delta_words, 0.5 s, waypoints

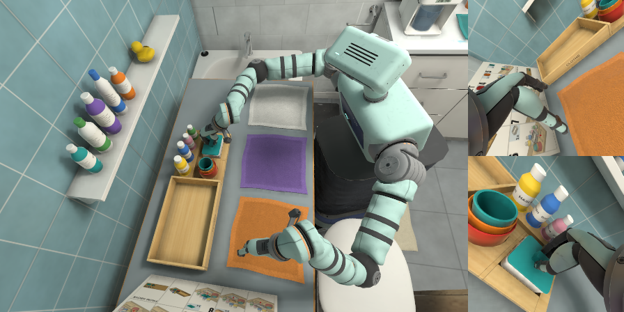R -189 832 542, 0 100 0, -99 0 15, 11, tips 13 26 105, 17 49 106, 3 49 106. L -14 744 113, 0 100 0, 100 0 2, 78, tips 12 7 104, 17 -82 106, 3 -85 105. Base. Camera 1693, -10 86 49, 99 11 0

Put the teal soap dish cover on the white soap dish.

R right 1 down 7 near 1 close 11t503520493i500486495m501494498 L right 0 close 1t500499500i500496499m500500500 B500500500
